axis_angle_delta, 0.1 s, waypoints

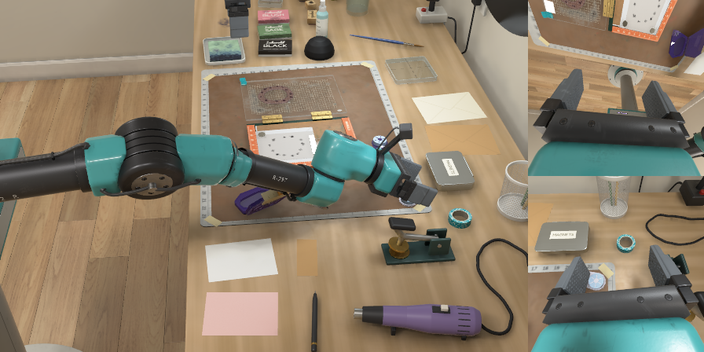R 1003 -67 82, 90 -8 -44, 1 -98 18, 94. L 668 272 301, 0 0 -100, 0 -100 0, 94. Camera 606 -1109 972, 6 78 -62, 99 -10 -2

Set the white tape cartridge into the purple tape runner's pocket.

right position: -0.3 -1.1 -3.6; rotation: -0.25 0.84 0.47 1.0
left position: 0.0 0.0 0.0
